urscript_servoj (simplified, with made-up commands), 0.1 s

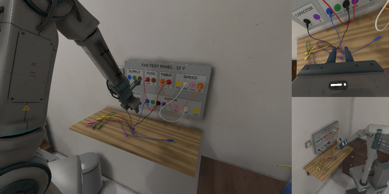R joints -20 12 18 129 108 1 -98, 460 315 175, 47 44 -76, 49 -85 -19, 26. Torso joints 555. Base. Camera 212 -313 487, 42 84 -34, 90 -44 2
servoj([-0.3500, 0.2091, 0.3103, 2.2476, 1.8930, 0.0173, -1.7110])
rq_move(195)
set_torso([0.555])
set_base([0.000, 0.000, 0.0000])

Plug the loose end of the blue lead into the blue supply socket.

servoj([-0.4262, 0.2230, 0.2074, 2.2310, 1.3305, 0.0720, -1.0897])
set_base([0.000, 0.000, -0.0004])
